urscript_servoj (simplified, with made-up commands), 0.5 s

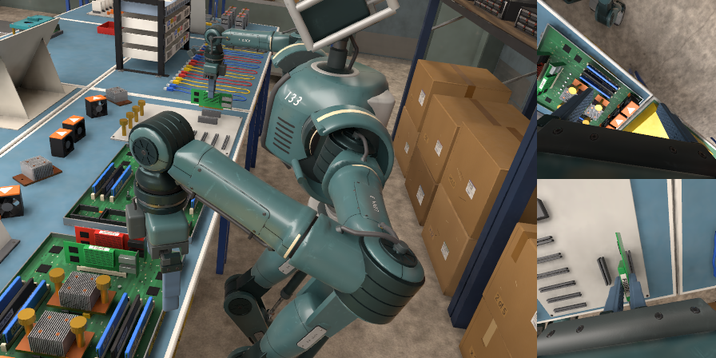R joints 85 105 -89 85 -90 85 -9, 261 -664 92, 0 -3 -100, -21 -98 2, 11. L joints 103 85 -82 114 -80 108 -134, 351 408 219, 0 0 -100, -26 97 0, 110. Torso joints 369. Base. Camera 312 913 679, -16 -85 -50, -99 12 12
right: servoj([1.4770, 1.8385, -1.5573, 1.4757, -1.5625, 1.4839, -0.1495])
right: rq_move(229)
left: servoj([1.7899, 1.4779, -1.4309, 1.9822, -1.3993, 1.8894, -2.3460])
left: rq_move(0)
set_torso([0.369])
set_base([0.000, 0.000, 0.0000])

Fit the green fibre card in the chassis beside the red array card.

right: servoj([1.5203, 1.7985, -1.3750, 1.7806, -1.5470, 1.7122, 0.1975])
right: rq_move(255)
left: servoj([1.7925, 1.4765, -1.4289, 1.9801, -1.3973, 1.8935, -2.3459])
set_torso([0.368])
set_base([0.000, 0.000, 0.0003])
